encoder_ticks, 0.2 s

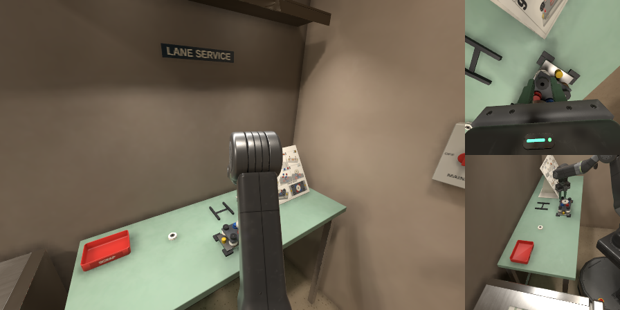R joints -22 38 75 0 67 26, 586 145 63, 0 0 -100, -7 -100 0, 33. Torso joints 344. Base. Camera -79 28 606, 90 27 -35, 29 -96 0
1794,2484,2896,2045,2810,2348,33,344,0,0,2048

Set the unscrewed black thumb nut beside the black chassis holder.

1796,2484,2894,2051,2811,2666,0,344,0,0,2048
